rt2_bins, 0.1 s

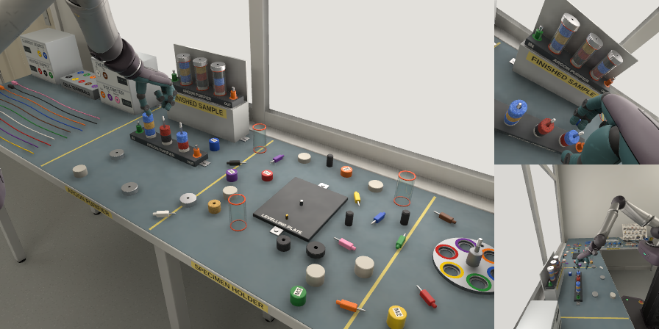R 575 191 154, 0 0 -100, 100 6 0, 38, tips 15 20 124, 24 74 125, 6 74 125, -10 40 66, -21 39 60. Base. Camera 103 -806 665, 51 66 -55, 78 -63 -4

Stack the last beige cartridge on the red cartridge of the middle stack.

0 126 111 126 128 128 113 153 128 128 128 128 128 128 128 128 128 128 128 128 128 128 128 128 128 128
